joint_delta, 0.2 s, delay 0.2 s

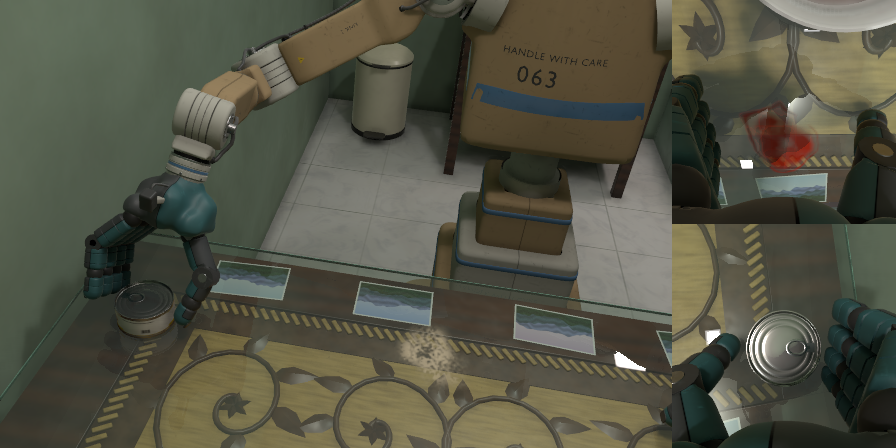R joints 22 59 88 -135 75 -80, 628 -592 45, 52 -20 -83, -13 -98 15, 96, tips 0 -63 180, 43 59 183, 14 59 183, -14 59 183, -43 59 183. L joints 56 17 66 19 -116 100, 665 242 30, 0 0 -100, 0 -100 0, 156, tips 0 97 180, 43 -93 183, 14 -93 183, -14 -93 183, -43 -93 183. Torso joints 376. Camera 1329 -220 724, -81 -12 -58, -18 98 5

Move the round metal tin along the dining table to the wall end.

R500504504503503503508t500494500i500506500m500506500r500506500l500506500
